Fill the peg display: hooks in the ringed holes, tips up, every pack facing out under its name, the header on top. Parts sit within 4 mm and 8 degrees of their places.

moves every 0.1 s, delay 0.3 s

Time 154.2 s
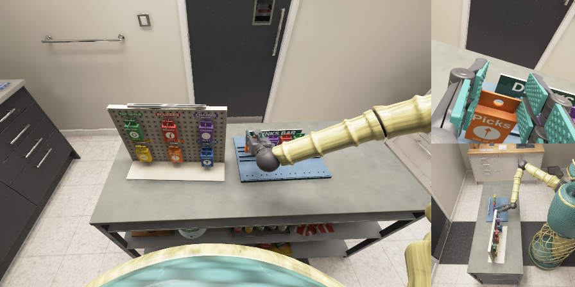C546 R539656405497539592600500503043e632557332

R458502465499501500500e466513522
R457501466499501500500e462516522
R457501467e460519521
R454500470500501500500e454518522
R452500474500501500500e452517521
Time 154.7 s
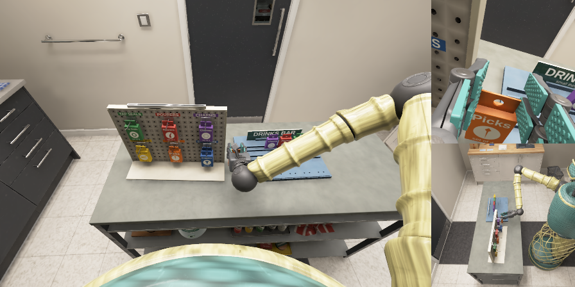C546 R517657386499540592600500501043e614562345

R449499482499501500500e449518518
R448499488e449517516
R446498492500501500500e448515514
R446498495500501500500e446512511
R445498499499501500500e447511508
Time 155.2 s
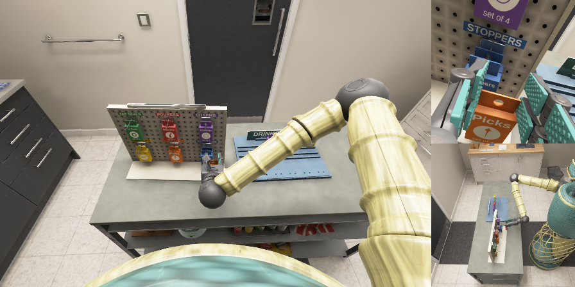C546 R493657374500541591600500500043e594571354

R445498501499501500500e452511506
R447498503499501500500e453512503
R450498505e456509501
R465498513500500501500
R481499518500500501500
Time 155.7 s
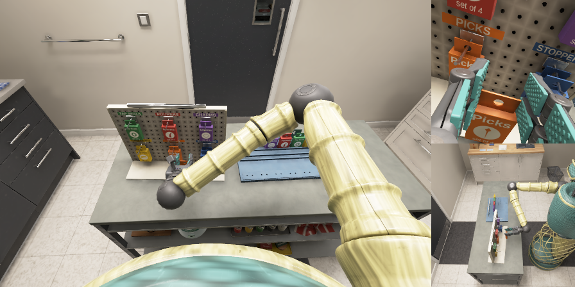C546 R460655373503543590600500497043e560578360

R495499514
hold
hold
hold
R500500500
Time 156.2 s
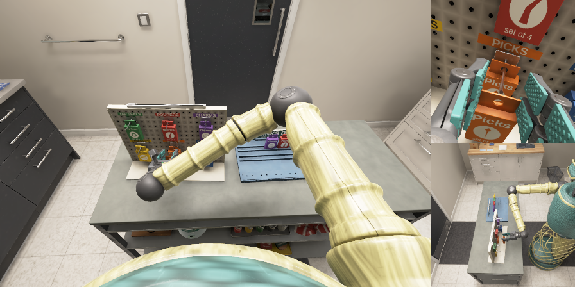C546 R450655379504543590600500496043e552579360

hold
R501500500
R501500500
hold
hold
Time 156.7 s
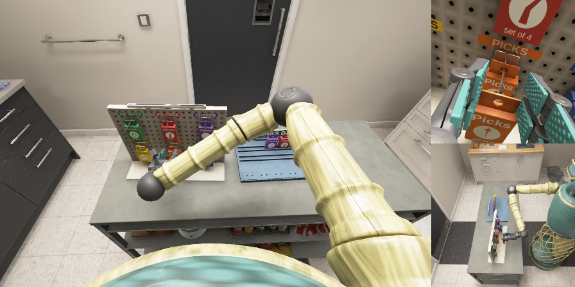C546 R450655379503543590600500496043e552579360

R500501504
R500501508
R501502511500500499500
R501502511
R500503511
R500504512501500500500e503503500
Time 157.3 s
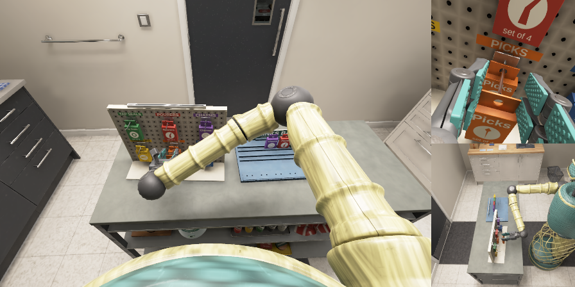C546 R450655381503543590600500496043e553579360

R500503511503500500500e502505500
R500502509504500500500e498502500
R500501506504500500500
R499500505504500500500
R500501503
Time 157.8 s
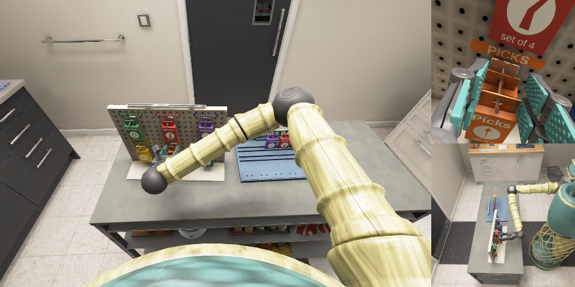C546 R451657388504540591600499496043e553579360

R500502502501500500513
hold
hold
hold
hold
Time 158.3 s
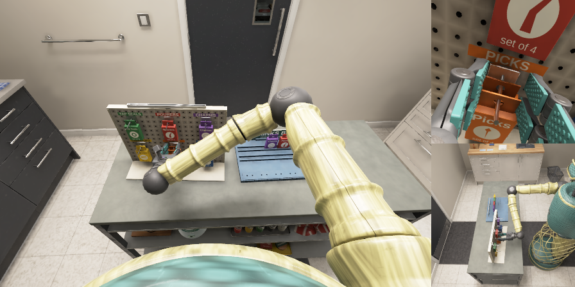C546 R451658390504536593600500496051e552580360

hold
R500493485498500500500
R501487471497500500500
R511482466496500501500e511494500
R524482470496500501500e525493500
R539486483
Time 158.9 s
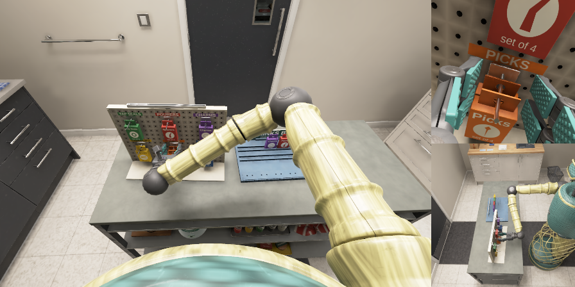C546 R451656386504538592600500496056e552578360

R550491496500499500500e547485497
R554494504e554485495
R556495506e555484491
R556498507500499499500e555485488
R554499508e556485486
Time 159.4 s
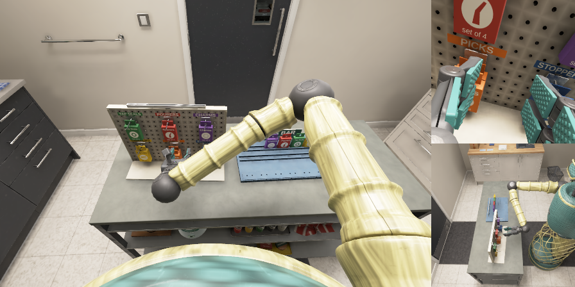C546 R469649376502541591600501498056e573572358

R554499511501499500500e555484483
R552503511e552488481
R552504512e553491478
R552504514500499500500e551489475
R552506516e548491473
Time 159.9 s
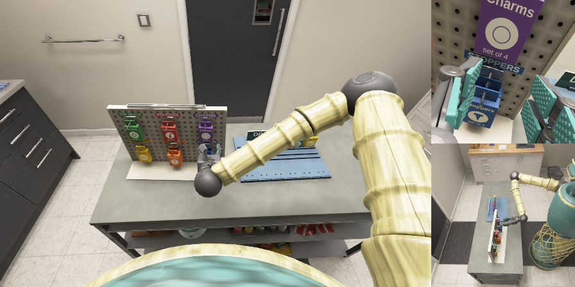C546 R499648381500540592600500500056e603564350

R551507517501499500500e546493472
R550508518e543496471
R549509519500499500500e541496470
R549510520500499500500e537499470
R549511521501499500500e534500471
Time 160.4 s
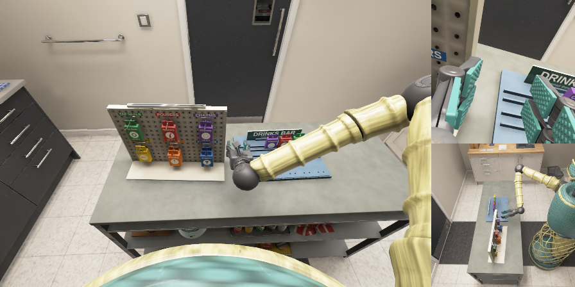C546 R527651389498539592600500502056e629560335

R547513521e530502473
R547514523501499500500e526503475
R547514524e524504476
R544514523500499500500e520505479
R535513518500499499500e514505485
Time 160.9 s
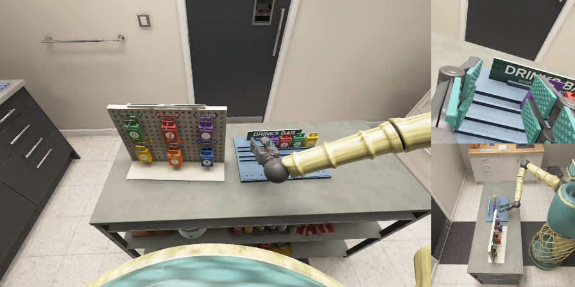C546 R554658401497538592600500504056e647560319

R524509514
R512504507500500500500
hold
hold
R499499500
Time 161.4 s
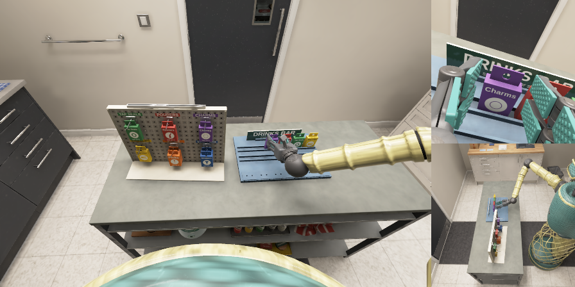C546 R573664410495538593600500505056e653562312

hold
hold
R499499500
R498499500
hold
hold
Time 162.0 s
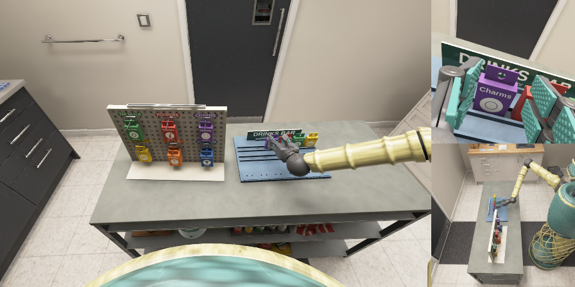C546 R574664411495538593600500505056e654562312

hold
R499500512
R498500524500500500497
R497500527
R498500523
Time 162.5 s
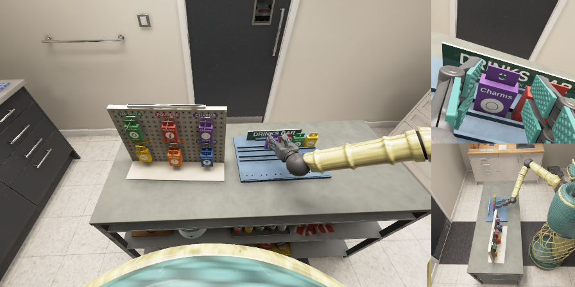C546 R573664413495537593600500505056e652562313

R499499513
hold
hold
R499500499501499500488
hold
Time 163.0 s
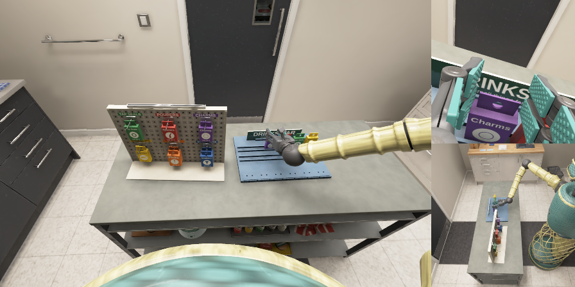C546 R573664422495538593600500505053e648561318

R500500500500500500500
Re501502499
hold
hold
hold
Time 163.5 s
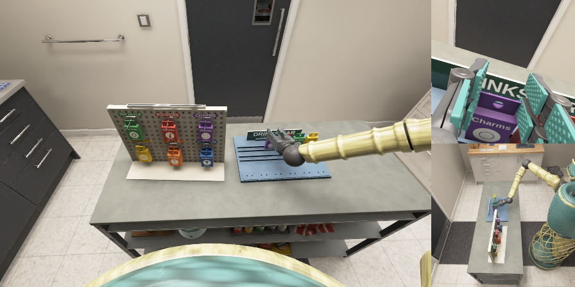C546 R573664422495537593600500506043e649562318

hold
hold
R500500499
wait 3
R498485499
R495471497
R482467489500501499500e499479498
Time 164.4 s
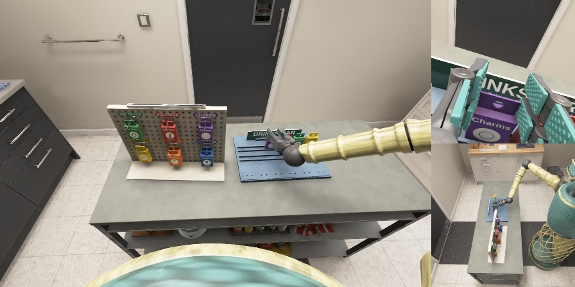C546 R573664422494537593600500506043e649562317

R467472480499501499500e491483506
R459477476499501500500e485484512
R457479475499502500500e484486514
R457480474
R458479474499501500500
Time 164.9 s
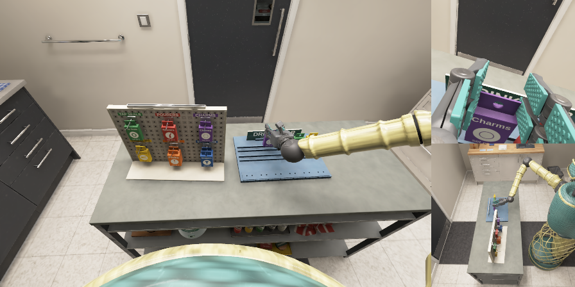C546 R566652418495538593600500505043e648554317

R458479474499501500500
R458479473e474489518
R458479473500502500500e474491519
R460478473499502500500e471490519
R460478474e470487518
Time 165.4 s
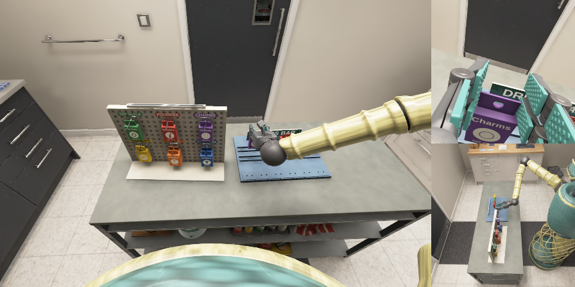C546 R541640402498540592600500502043e635545327

R460477474499501500500e467487518
R460477473499502500500e465488518
R460478473e462489518
R459480474499501500500e459490518
R457481476499502500500e455491519
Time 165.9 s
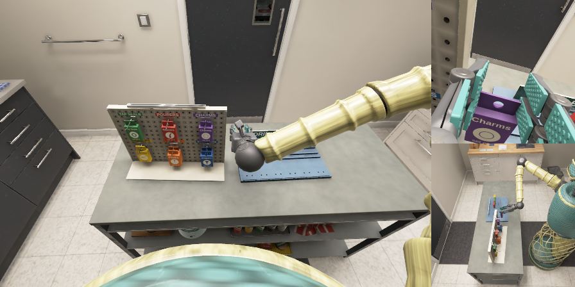C546 R519628387500541591600500500043e618538337

R455484481e451494519
R455489487500501500500e452497517
R467494501e468499511
R482498512e486501505
R494499512
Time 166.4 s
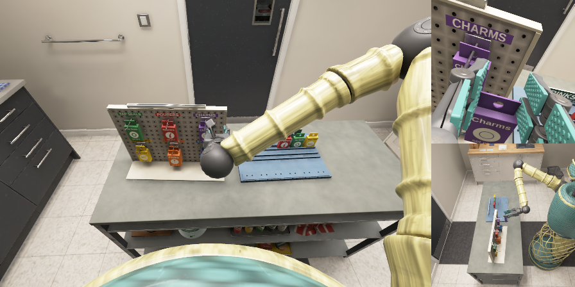C546 R496618375503543590600500497043e594534348

hold
hold
R500499500500500500500
hold
R500501505
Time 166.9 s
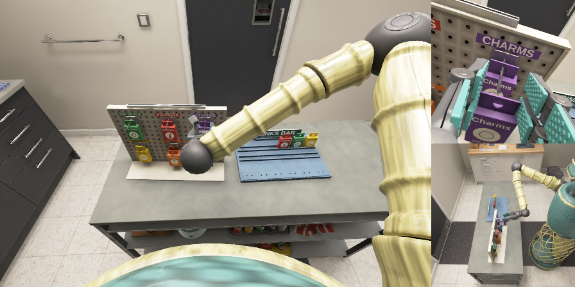C546 R488617378503543590600500496043e589534349

R499502509
R499502511
R499503511
R500504512501500501500
R501504512
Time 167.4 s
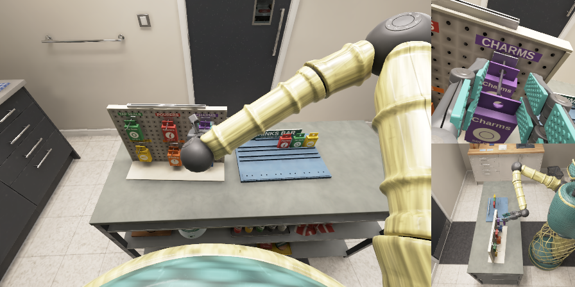C546 R488617380503543590600500496043e590534349

R500503511502500500500
R499501509504500500500
R499500506504500500500e498505502
R500500505504500500500
R501501503
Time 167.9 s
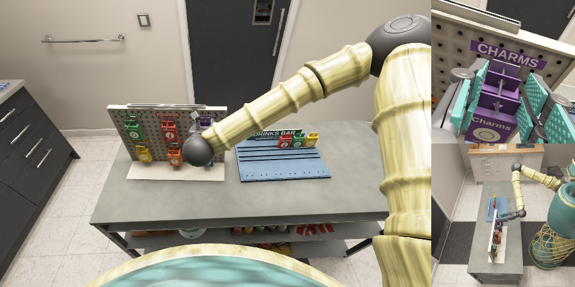C546 R489619387503540591600501496043e589536349

R500502502501500499513
hold
hold
hold
hold
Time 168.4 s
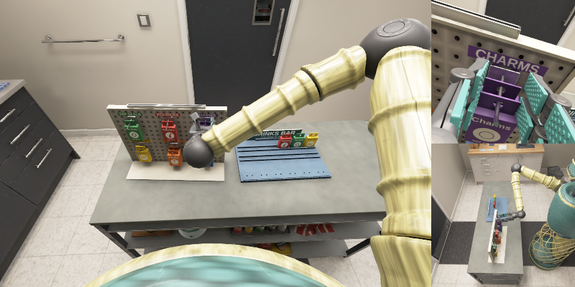C546 R489620389504536593600500496043e589537350

hold
hold
R500493485499500500500
R501487470497500500500
R510488464495500500500e512490493
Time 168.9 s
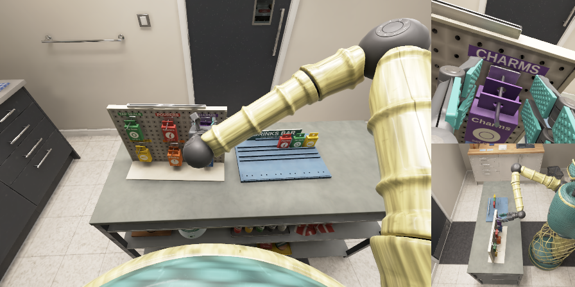C546 R489620389504536593600500496056e589537350

R522494468495500500500e525496491
R536507484e537503489
R546519502500499500500e545508486
R548525512e548511483
R547524515501499500500e546512481
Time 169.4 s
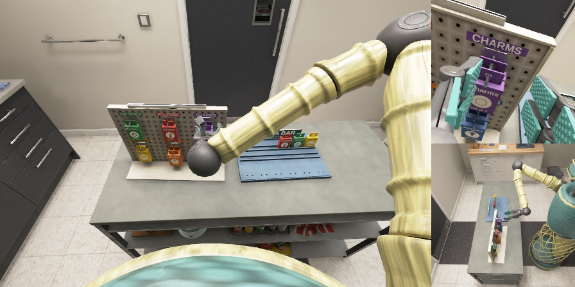C546 R498617375503542591600500496056e598534346

R546525516501498500500e546513479
R545525518e544513478
R545525519500499500500e540514477
R545525520500499500500e538512476
R544524519500499500500e537513475
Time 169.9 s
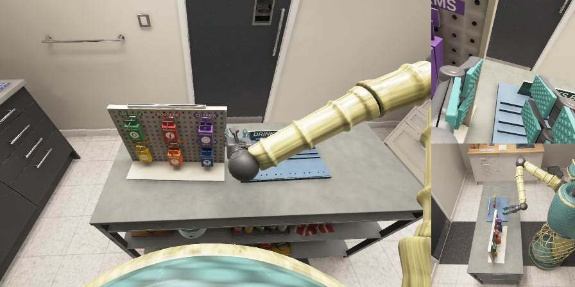C546 R521629382501540592600500499056e619539337

R544523519501499500500
R545523519501499500500
R545523520501498500500e531511474
R546523520e529514474
R546523519500499500500e525513476
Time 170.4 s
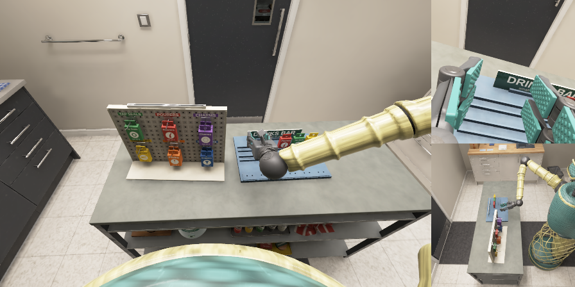C546 R548644394499539592600500501056e642548322

R546522519500499500500e522512477
R546521519e519512479
R545521518501499500500e518513480
R544520518e516512482
R537517515500499500500e512510486
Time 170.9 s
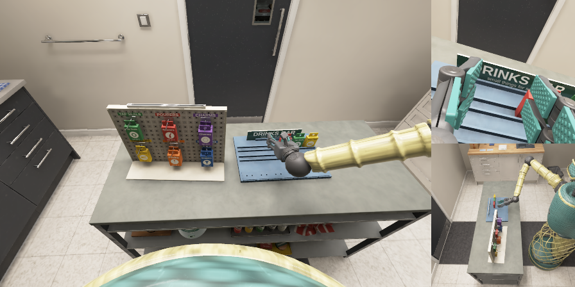C546 R574656405497538592600500504056e655555308

R526511511e508508490
R513505505e504503495
hold
hold
hold
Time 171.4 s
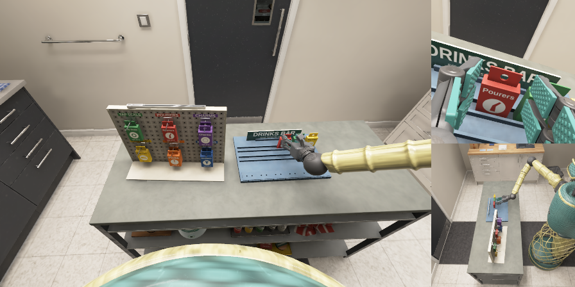C546 R591665412495538592600500505056e661560302

hold
hold
R498499512e496503505
R497499523501500500497
R497500526
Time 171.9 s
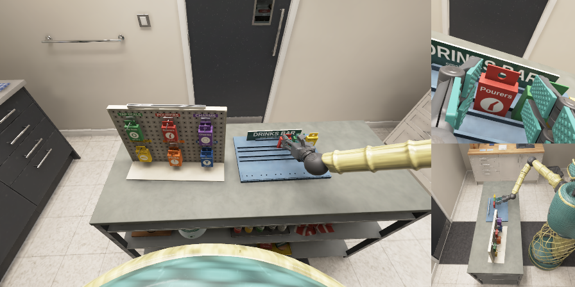C546 R591665412495538592600500505056e661560302

R498499522
R499499512
R500499503
hold
R499500500500499499488
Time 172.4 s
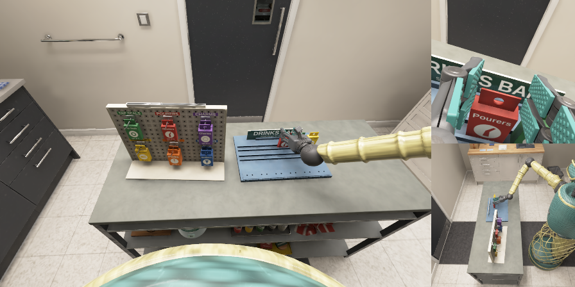C546 R590663422495537593600500505053e656559308

R499500500
R499499500500500500500
hold
hold
hold
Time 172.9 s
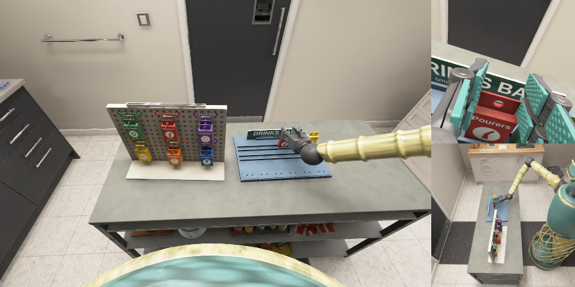C546 R590663423495537593600500506043e656559308

R498485499
R494471496
R479470488
R462477479500501500500e493485506
R454484476499501500500e487489513
R453487476499501500500e482490518
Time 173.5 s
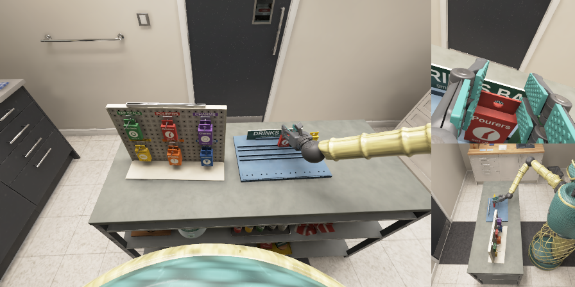C546 R588655421495537593600500506043e656553307

R453488475e480492520
R452488474500501500500e480493521
R452489475499501500500e475494524
R452489475499501500500e473494525
R452488475e472495525
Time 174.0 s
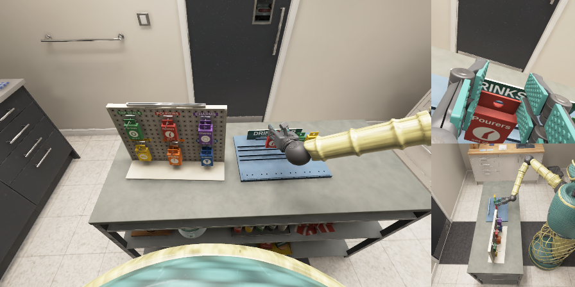C546 R564647408496538592600500504043e648547316

R452488474500501500500e468496527
R453489474499501500500e465496527
R453489475499501500500e463497527
R452489476e460499527
R453489476500501500500e457500527
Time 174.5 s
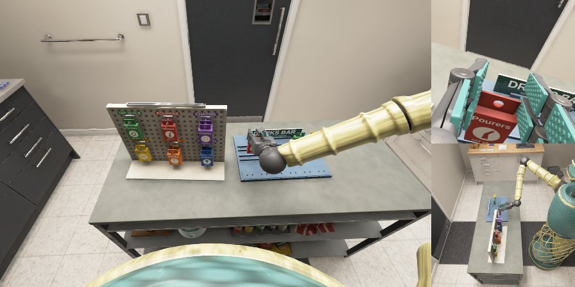C546 R540641396498539592600500502043e635545327

R453491475e455501526
R452490475e453502525
R452490477499501500500e451503523
R451490480e450503521
R450489485e447503517
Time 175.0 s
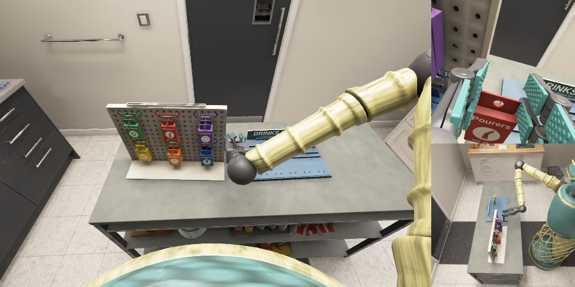C546 R515636382500540591600500500043e613544342

R448485489500501500500e448500515
R448483494e450499512
R448482497e452498509
R449482499499501500500e456497507
R449481501e455495504
